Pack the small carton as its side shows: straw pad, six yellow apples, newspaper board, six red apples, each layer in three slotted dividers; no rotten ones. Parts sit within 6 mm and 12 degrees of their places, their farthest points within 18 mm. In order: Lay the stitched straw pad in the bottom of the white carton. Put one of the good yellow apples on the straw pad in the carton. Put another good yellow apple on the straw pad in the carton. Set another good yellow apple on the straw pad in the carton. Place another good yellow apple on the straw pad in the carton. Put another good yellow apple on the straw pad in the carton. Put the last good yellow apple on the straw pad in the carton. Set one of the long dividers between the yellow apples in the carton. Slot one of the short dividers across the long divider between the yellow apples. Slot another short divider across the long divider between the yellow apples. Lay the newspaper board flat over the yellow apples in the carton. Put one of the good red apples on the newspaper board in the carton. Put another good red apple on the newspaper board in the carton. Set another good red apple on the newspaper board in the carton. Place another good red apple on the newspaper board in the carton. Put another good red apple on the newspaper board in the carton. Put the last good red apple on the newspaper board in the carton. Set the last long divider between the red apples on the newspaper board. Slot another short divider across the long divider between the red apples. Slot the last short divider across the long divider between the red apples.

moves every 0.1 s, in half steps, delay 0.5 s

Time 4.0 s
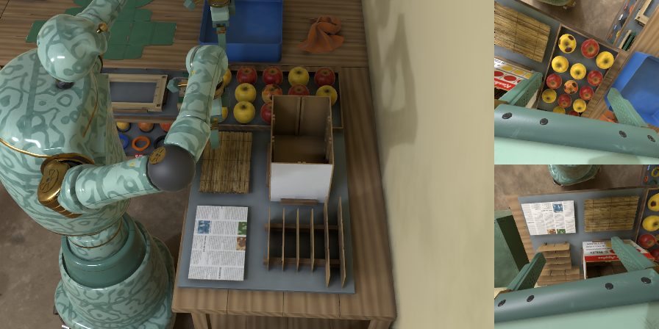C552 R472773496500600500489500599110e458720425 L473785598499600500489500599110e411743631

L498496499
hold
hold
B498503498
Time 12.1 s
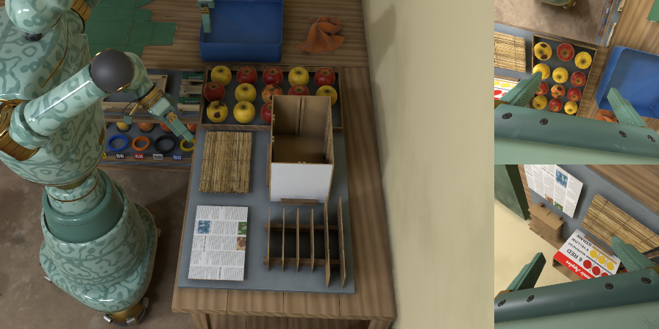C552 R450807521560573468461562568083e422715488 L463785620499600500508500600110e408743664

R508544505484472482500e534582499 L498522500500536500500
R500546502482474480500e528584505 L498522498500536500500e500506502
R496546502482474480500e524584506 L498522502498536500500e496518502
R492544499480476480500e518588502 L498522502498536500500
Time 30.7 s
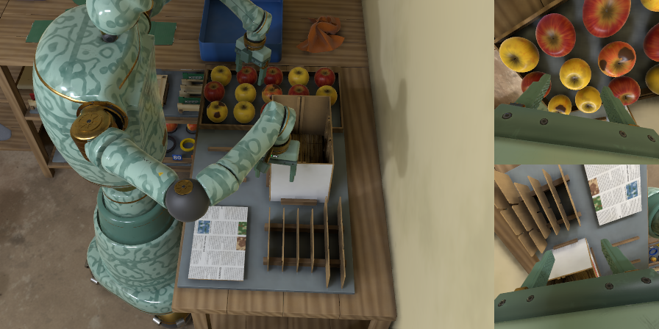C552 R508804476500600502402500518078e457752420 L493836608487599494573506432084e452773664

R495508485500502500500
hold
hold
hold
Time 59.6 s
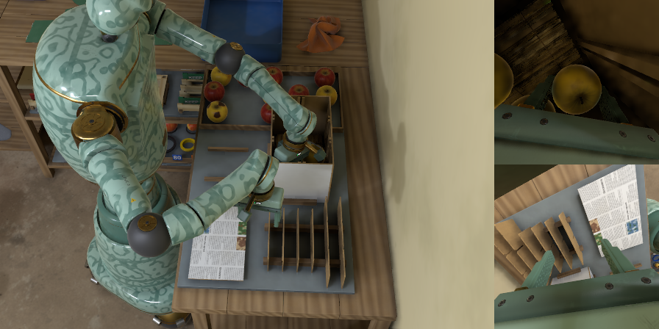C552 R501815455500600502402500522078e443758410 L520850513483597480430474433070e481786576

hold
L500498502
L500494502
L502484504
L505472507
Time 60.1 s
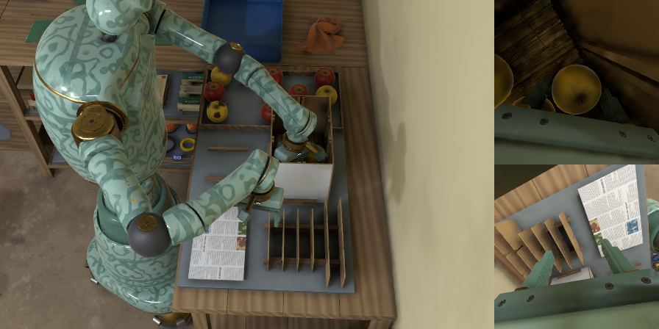C552 R501815455500600502402500522078e443758410 L520850513483597480430474433076e481786576

L507456509500498500500
L507440511502494500508
L509426515504482498500
L508416521504472496500
L509408535504466496500
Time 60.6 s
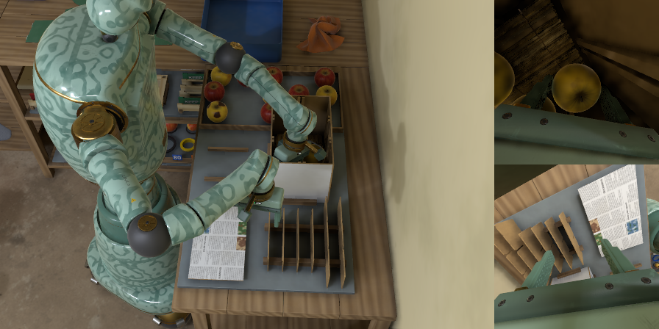C552 R501815455500600502402500522078e443758410 L521848514483597480430474433076e482785578

L511410551504464498500e520448566
L511424569502464498500e516450582
L511440588502464496500
L510454599502462498500
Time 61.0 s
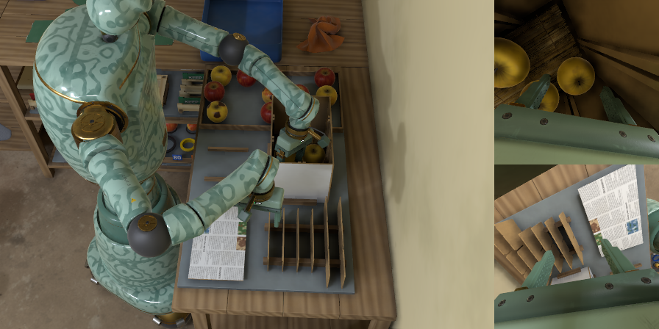C552 R501815455500600502402500522078e443758410 L523834517487597481437477426084e486778585

L510464605500462498500
L507472607500462498500
L507478607500464498500
L509484609498462498500
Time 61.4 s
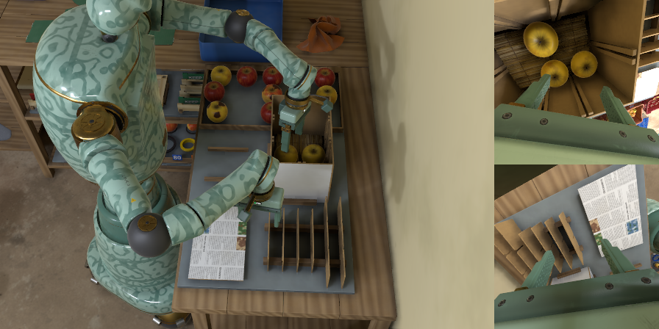C552 R501815455500600502402500522078e443758410 L525816529495598480458480411084e489769603

L509490609496462498500
L509500609498464496500
L510516603498464496500
L508536583496468498500
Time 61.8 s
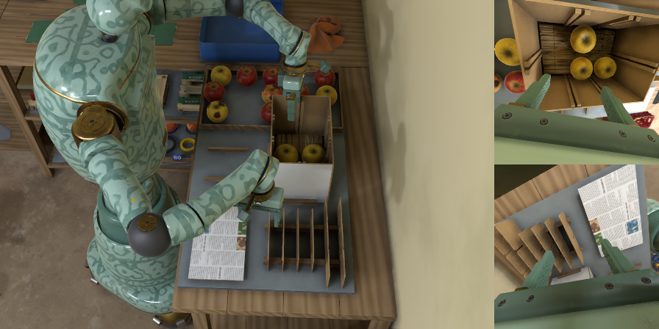C552 R501815455500600502402500522078e443758410 L527808552504598480485481403084e485764625

L508558561494468497500
L508580537494468497500
L506594517494466495500
L504596500492466495500
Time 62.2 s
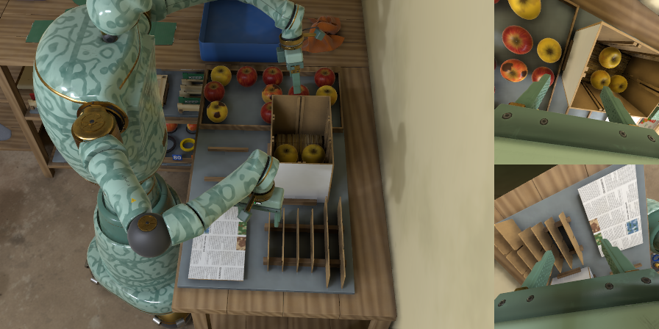C552 R501815455500600502402500522078e443758410 L529807576513597481512479403084e476765643

L503582492494472497500
L501554492496482498500
L501530494496490498500
L498512498
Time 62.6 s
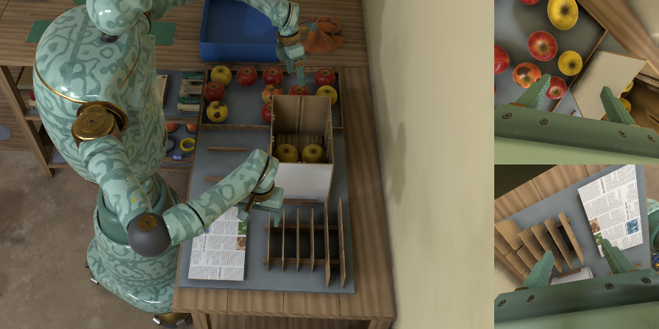C552 R501815455500600502402500522078e443758410 L531822588520596481536475410084e469774650

hold
hold
L500508496
L503520492
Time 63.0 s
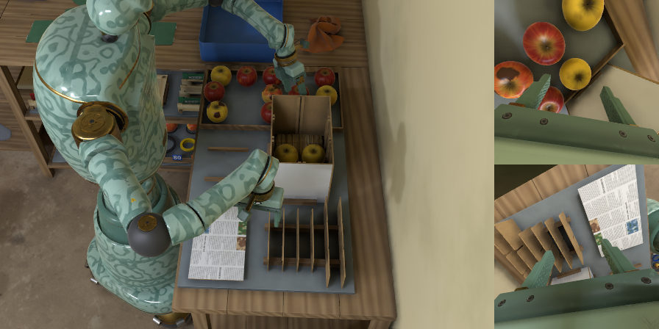C552 R501815455500600502402500522078e443758410 L532837587525595481551470419084e468780649

L503538488
L505552486
L507552487
L509548489
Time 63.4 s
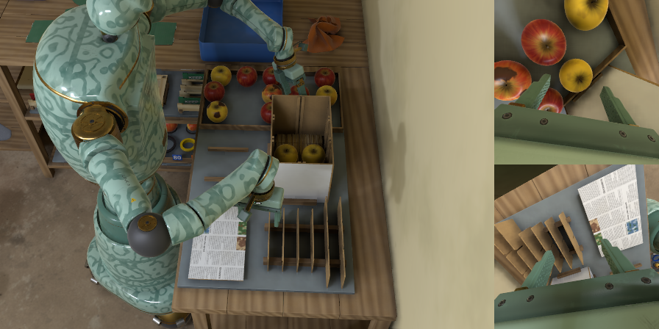C552 R501815455500600502402500522078e443758410 L532838587526595481551470420084e468781649

L507536493
L504522496
L502510498
hold
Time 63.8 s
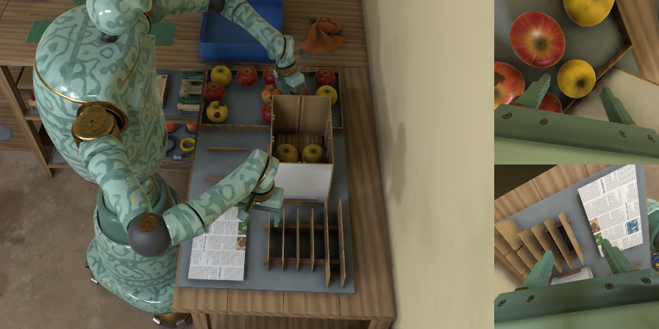C552 R501815455500600502402500522078e443758410 L533848584525595480551470420084e469786644

hold
L500498500500498500483
hold
hold
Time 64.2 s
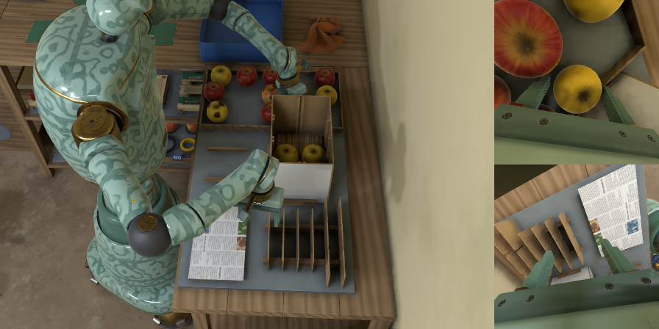C552 R501815455500600502402500522078e443758410 L534855582525595480551470420084e470789642

hold
L498496500
L498486500
L500468500
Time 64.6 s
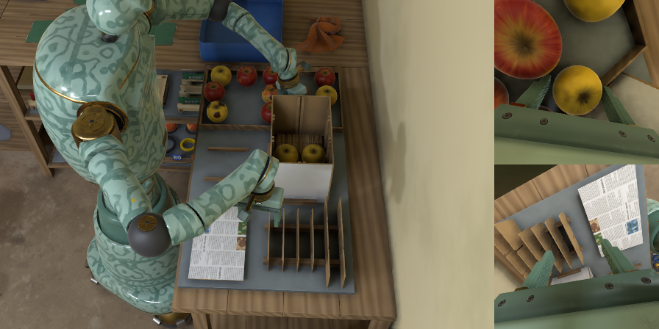C552 R501815455500600502402500522078e443758410 L535855582526595481552470420070e470789642

L500440502e507466513
L502414504
L503396508500498500500
L507390509
L510388499500498500500
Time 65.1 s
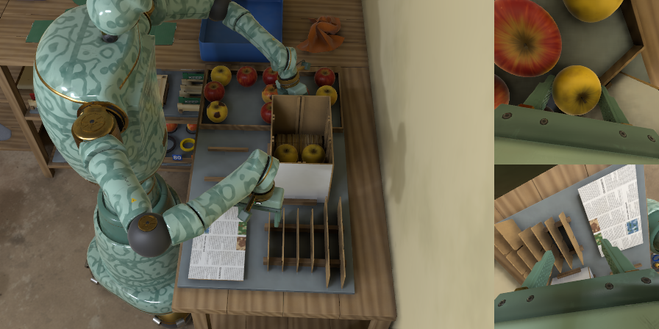C552 R501815455500600502402500522078e443758410 L534852582526595481552470420070e470788642

L511390487500496500500
L510394465
L508408442500498500500
L506424420
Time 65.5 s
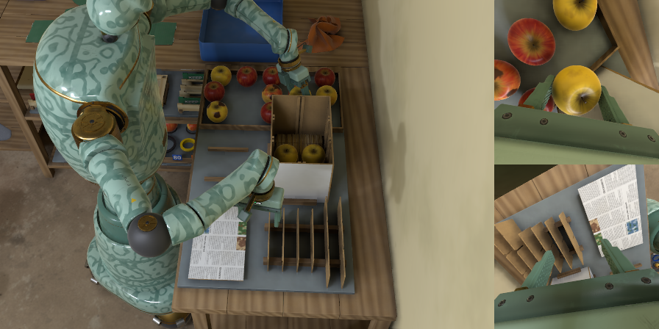C552 R501815455500600502402500522078e443758410 L536831584526595481553469421070e471777646

L505444406500498500500
L504462398500496500500
L503476392
L501490392500498500500
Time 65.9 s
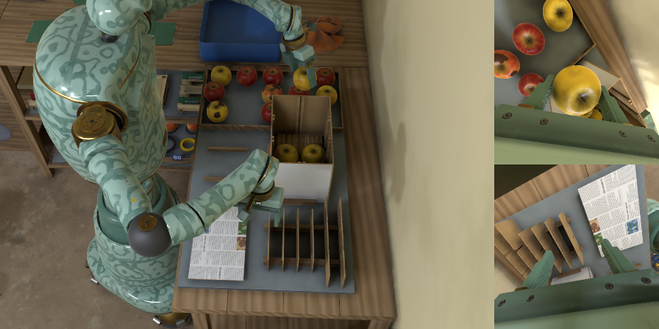C552 R501815455500600501402500522078e444758410 L538809577527595482554469422070e477766641

L501500392500498500500
L503508392500498498500
L503516394500498498500
L502520400498496500500
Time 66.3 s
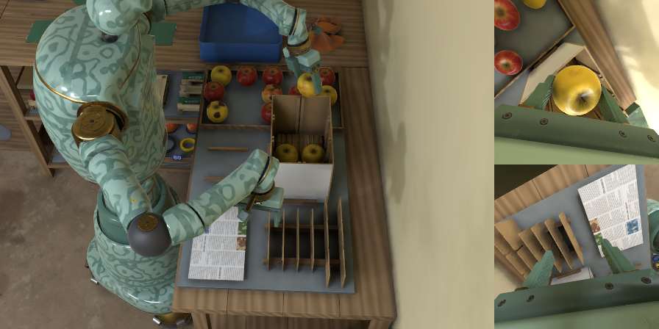C552 R501815455500600501402500522078e444758410 L539800554527595482556470423070e486760623

L501520410
L502514436
L502508462
L500504484
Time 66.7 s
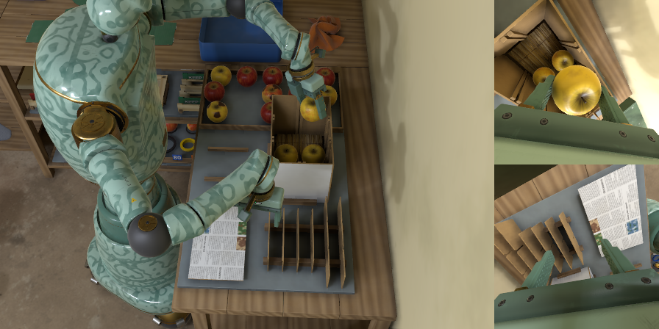C552 R501815455500600501402500522078e444758410 L540802530527595484558470424070e490759601

hold
L500498502500500498500
L500498502
L498500502
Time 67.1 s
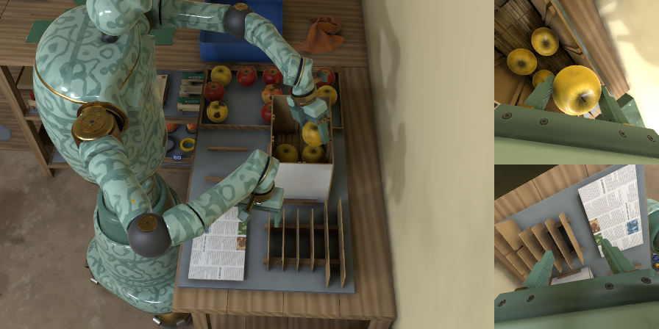C552 R501815455500600502402500522078e444758410 L541805515527595483559470425070e488761585

L498512502
L496528502
L494554503e499524510
L491578505
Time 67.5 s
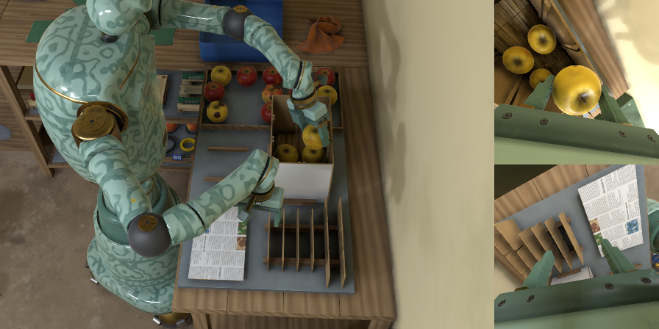C552 R501815455500600502402500522078e443758410 L541806515528595483558470425070e488761585

L494594503
L498604500
L507602493
L512596485500498500500
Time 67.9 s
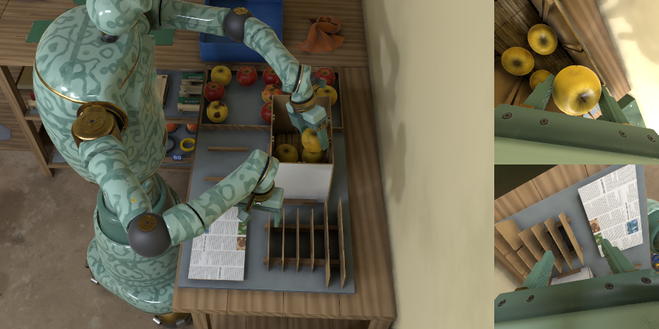C552 R501815455500600502402500522078e443758410 L540813515528595483559470425070e488764586

L512576485
L509558489
L505538494
L502522498
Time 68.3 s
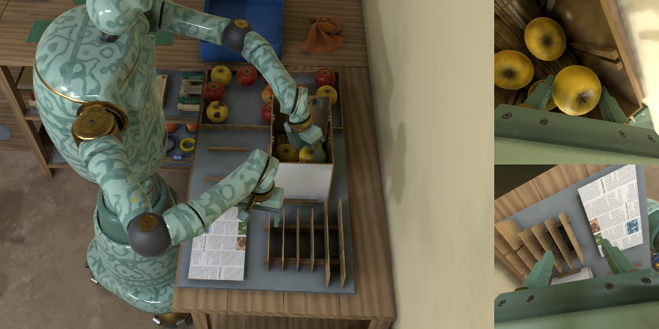C552 R501815455500600502402500522078e443758410 L540835515527595483559470425070e486776584

L500510498
hold
hold
hold
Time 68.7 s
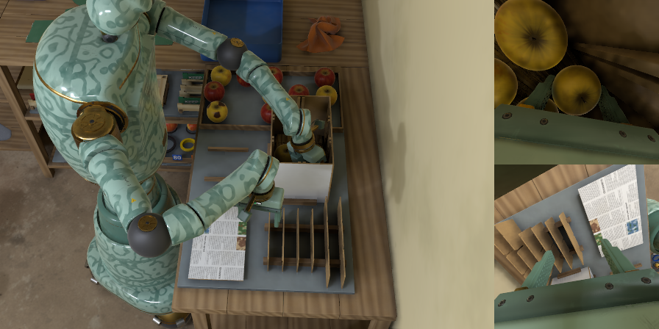C552 R501815455500600502402500522078e443758410 L542850513527595484559470425070e482783576

L500498500
hold
hold
hold
L500500500500500500506
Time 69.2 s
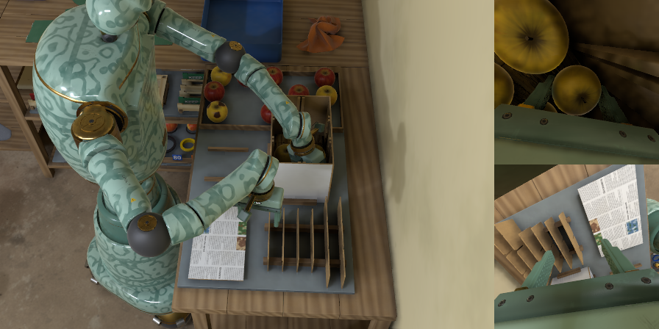C552 R501815455500600502402500522078e443758410 L542851512527595484559470425070e481783575

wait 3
L498494502
L494484503
L489470505
L487456509
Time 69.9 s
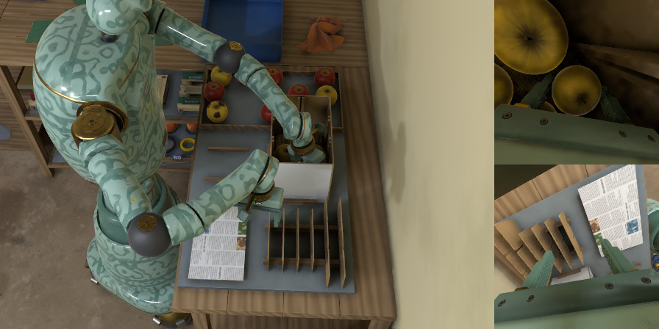C552 R501815455500600502402500522078e443758410 L543851512527595484559470425076e481783574

L485440513500500502508
L486422517
L489412525
L492408541500496502500
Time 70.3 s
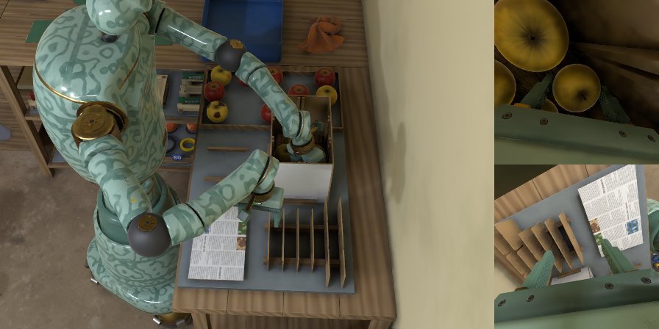C552 R501815455500600502402500522078e443758410 L541847513528595484559470425076e483782578

L494408556500488504500e516446560
L499420566499476506500e510446561
L503432575497466506500
L504442579497462508500
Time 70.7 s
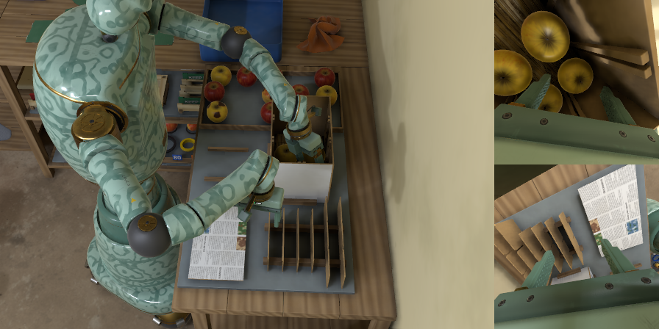C552 R501815455500600502402500522078e443758410 L539832517527595484559470425084e487776587

L508448585499462508500
L509454589499462506500
L511464592499462506500
L515478596499460506500
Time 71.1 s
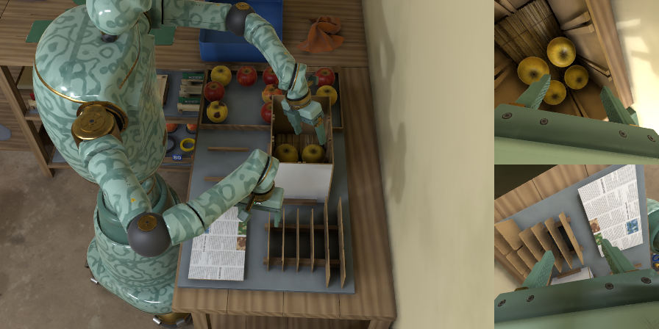C552 R501815455500600502402500522078e443758410 L539814531528595487572471437084e489765601

L519496596498460504500
L521520591498462502500
L524540583500462502500
L525554577500462502500
